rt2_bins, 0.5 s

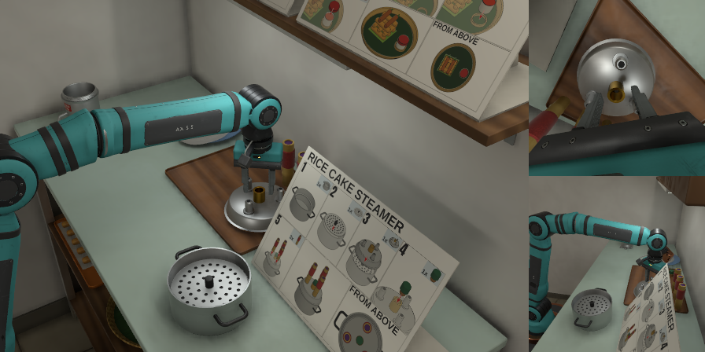R 772 -136 81, 0 1 -100, -64 77 1, 50. Camera -17 -1008 968, 55 59 -59, 73 -68 -1

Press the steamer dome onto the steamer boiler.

0 128 128 120 128 128 128 139
